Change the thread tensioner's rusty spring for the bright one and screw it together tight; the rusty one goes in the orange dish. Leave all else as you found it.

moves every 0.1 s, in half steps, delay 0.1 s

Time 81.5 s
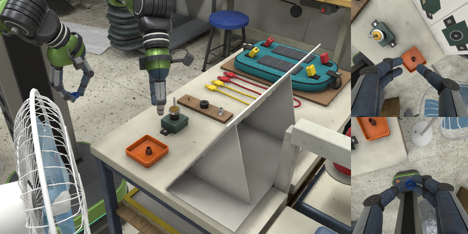C536 R437619443500600500424500435011t500486645i512513646m488513646e359583486 L491623436500600499513499401025t500522646i512479646m488479647e447568530

L607494589502498500500
L607498589
L609498590
L609502590
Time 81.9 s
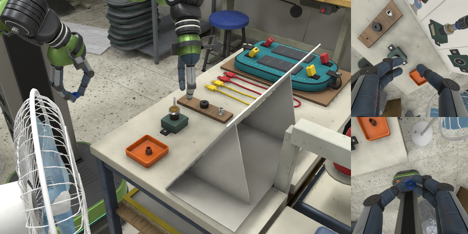C536 R438619443500600500424500435011t500486645i512513646m488513646e359583486 L511621453500600500513500401026t500522646i512479646m488479647e453570537

L605510587
Ri500490496 L595534581
L582562571500498500500
L557586548
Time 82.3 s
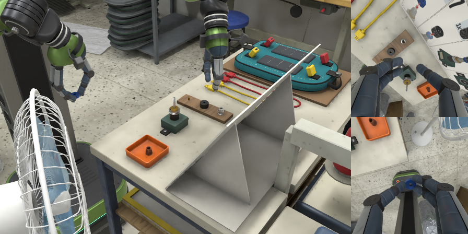C536 R438619443500600500424500435011t500486645i512513646m488513646e359583486 L528625466500600500513500401026t500522646i512479646m488479647e460568541

L531594527
L510584512
L502564504
L498536502
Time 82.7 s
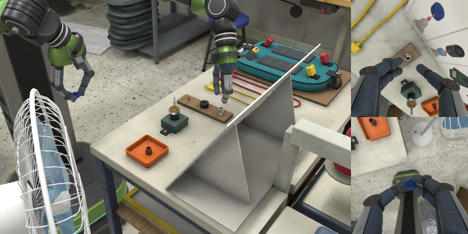C536 R438619443500600500424500435011t500486645i512513646m488513646e359583486 L534639471499600500514500401026t500522646i512479646m488479647e466566542

hold
hold
L496500502
hold
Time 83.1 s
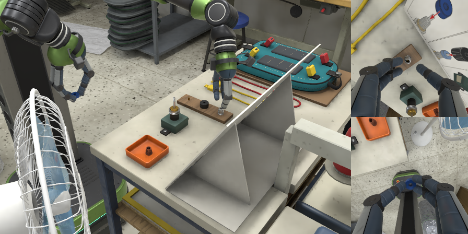C536 R438619443500600500424500435011t500486645i512513646m488513646e359583486 L534643471500600500514500401026t500522646i512479646m488479647e466565541

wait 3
L498496500
hold
hold
L496506502t500497500i500501500m500502500
L496518502t500494498i500504499m500504499
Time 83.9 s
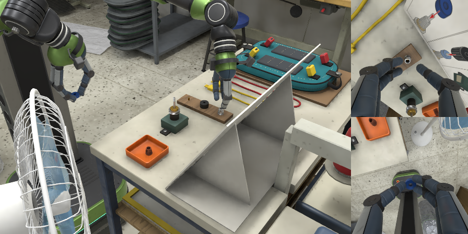C536 R438619443500600500424500435011t500486645i512513646m488513646e359583486 L534643471500600500514500401026t500522646i512479646m488479647e466565541

L496532504t500498500i500501500m500502500
L496540502t500501500i500501500
L498538502
L498532502m500499500
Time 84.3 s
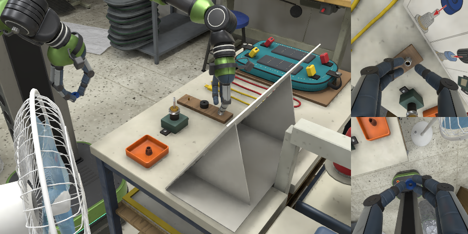C536 R438619443500600500424500435011t500486645i512513646m488513646e359583486 L534648471500600500514500401021t500519645i512481646m488482646e467564540

L498520502
hold
hold
Lt500496500i500503500m500504500
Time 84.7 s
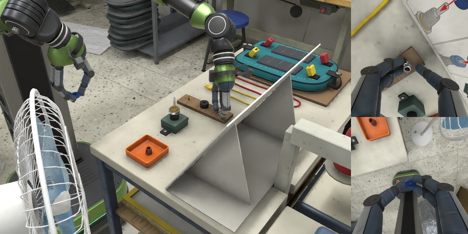C536 R438619443500600500424500435011t500486645i512513646m488513646e359583486 L534652471500600500514500401022t500520645i512481646m488481647e470561539

Li500504500m500505500
Lt500495500i500504500m500505500
Lt500495500i500504500m500505500
Lt500495500i500504500m500505500
